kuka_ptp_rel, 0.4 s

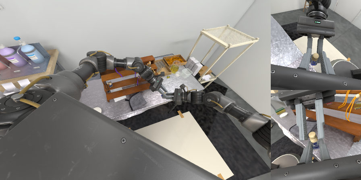R joints 63 28 -91 81 -28 23 -133, 528 -4 108, -7 88 -48, 100 7 -1, 18. L joints 68 28 -89 88 -36 16 -127, 529 1 147, -6 -82 -57, -100 7 0, 25. Torso joints 712. Camera 114 32 696, 51 26 -82, 45 -89 0

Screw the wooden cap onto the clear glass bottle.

R: PTP_REL {A1 -7.13, A2 4.14, A3 5.01, A4 12.24, A5 7.29, A6 -20.86, A7 6.91}
R: GRIP(0.0)
L: PTP_REL {A1 -4.92, A2 3.20, A3 3.17, A4 10.75, A5 5.33, A6 -19.65, A7 10.25}
